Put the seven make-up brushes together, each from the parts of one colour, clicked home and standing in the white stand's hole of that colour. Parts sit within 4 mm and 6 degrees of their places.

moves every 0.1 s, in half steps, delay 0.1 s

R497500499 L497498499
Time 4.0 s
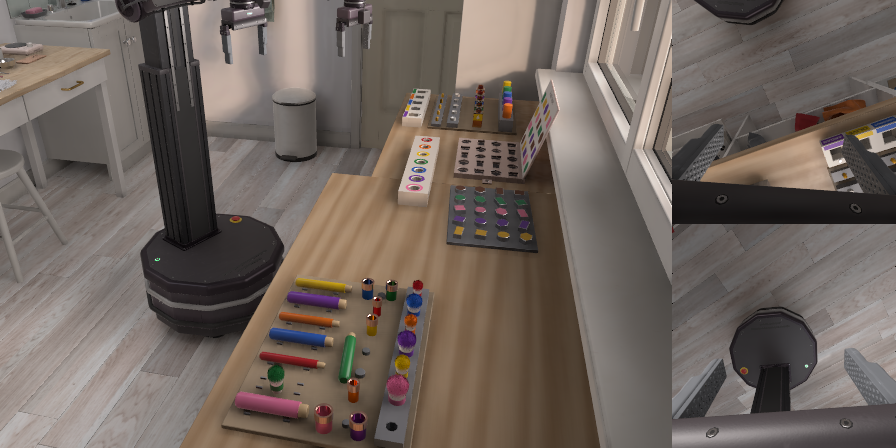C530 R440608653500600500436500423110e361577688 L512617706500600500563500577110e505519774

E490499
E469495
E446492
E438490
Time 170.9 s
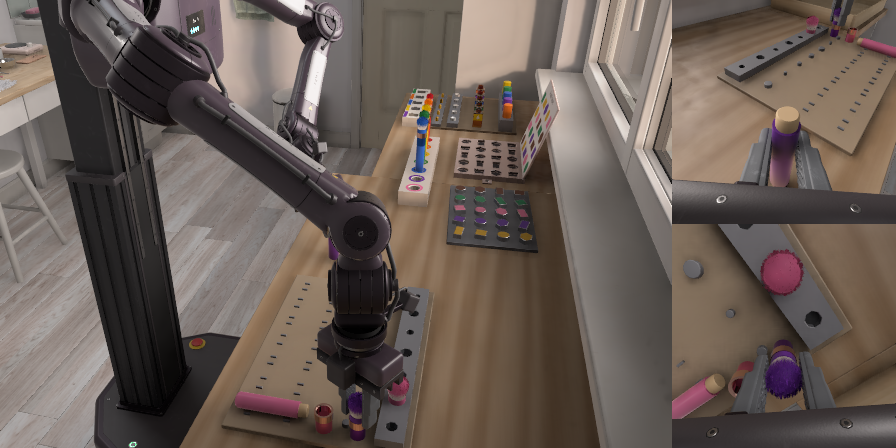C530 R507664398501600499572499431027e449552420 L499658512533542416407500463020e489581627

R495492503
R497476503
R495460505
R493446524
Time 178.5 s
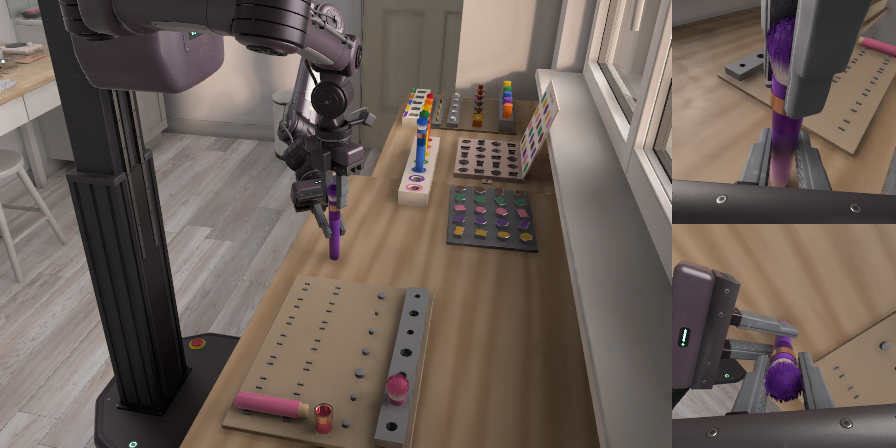C530 R499643514501600500573499431026e478541452 L499659512533543416407500463020e489581627

R496482501
hold
R497488503
hold
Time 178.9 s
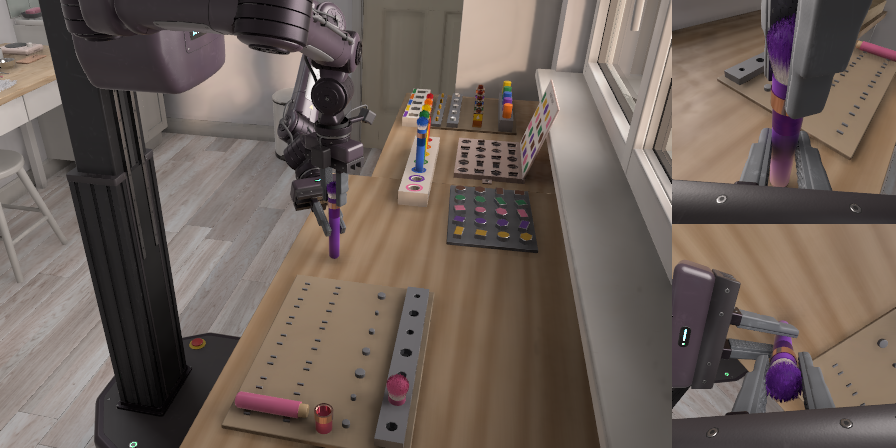C530 R498641514501600499573499431026e478540452 L499657512533542415407500463020e489581627

hold
R498498498500500500500
hold
hold
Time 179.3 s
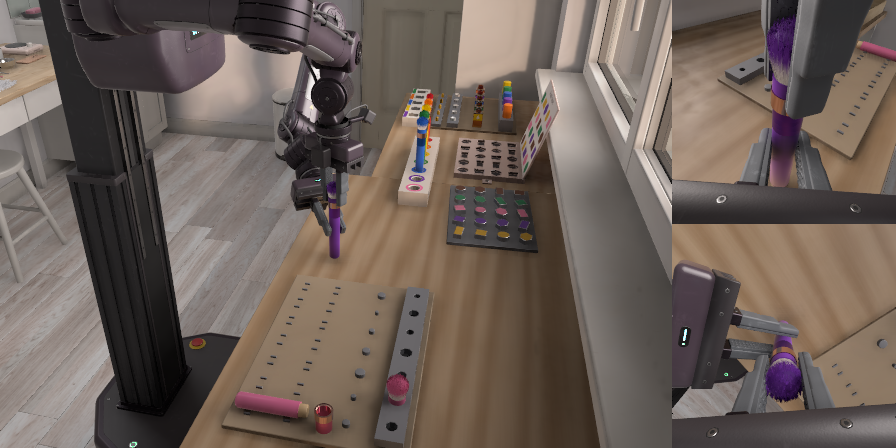C530 R498642514501600499573498431026e479540452 L499658512533542415407500463020e489581627

R498496498
R498496498500500500515
hold
hold
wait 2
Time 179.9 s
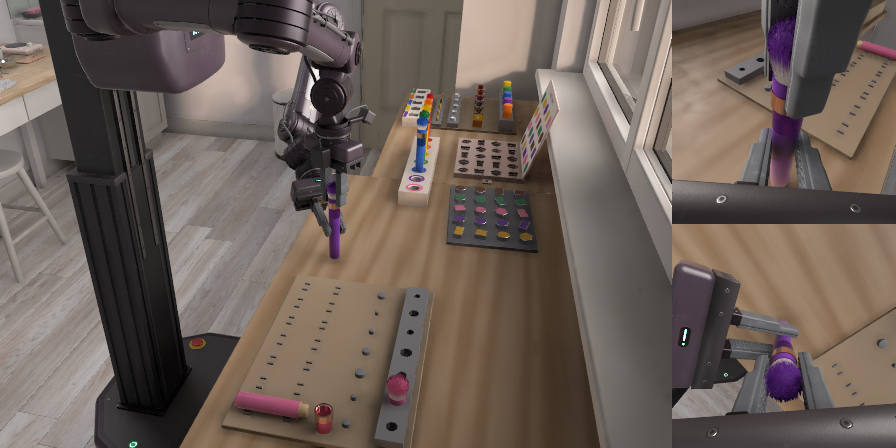C530 R498642514502600499573498431033e479540452 L499658512533542416407500463020e489581627

hold
hold
R498490500
R498476500502500502500
R498460500
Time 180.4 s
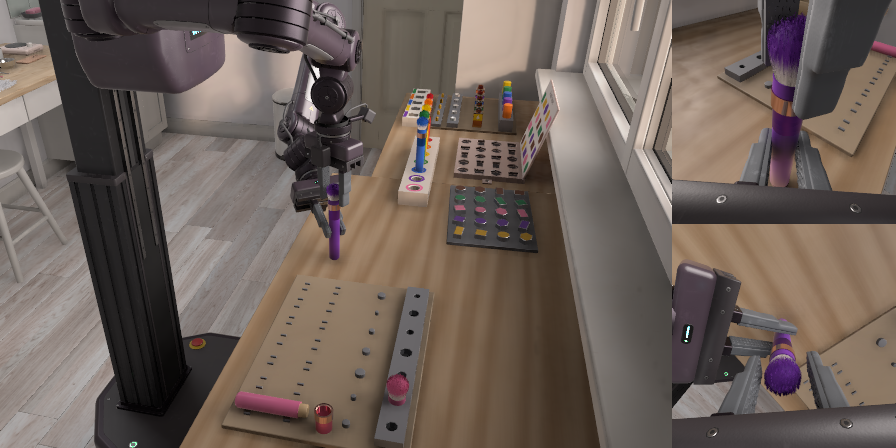C530 R498640514501600499573498431041e478539452 L499659512533542416407500463020e489581627

R496448499 L498498500
R494446493500502500500e492460493 L504496509500496500500
R493452485500504500500e488448490 L513494524500494500500
R489468468500508500500e481462478 L528488545500488500500
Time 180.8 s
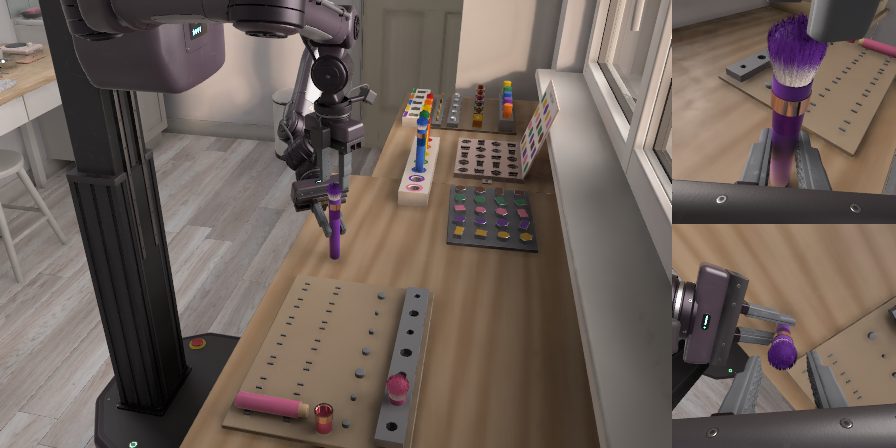C530 R498630514501600500572499431041e477533449 L500658513534542416407500462020e489581628

R485484452500514500496 L543480564500482500500
R483492442500518500500 L551472573500478500500
R482496436500518500500 L554466576500476498500
R482498436500518500500 L552462579500478498500
